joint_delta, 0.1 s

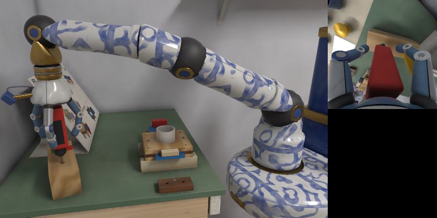R joints 0 59 -51 36 41 95 77, 660 -152 989, 2 -1 -100, -23 -97 1, 70, tips 0 -43 146, 37 21 146, -37 21 147. Torso joints 462. Base. Camera 639 493 1248, -37 -87 -31, -92 40 -1

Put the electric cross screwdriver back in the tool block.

R513480501459496527514501t500500500i500500500m501500500
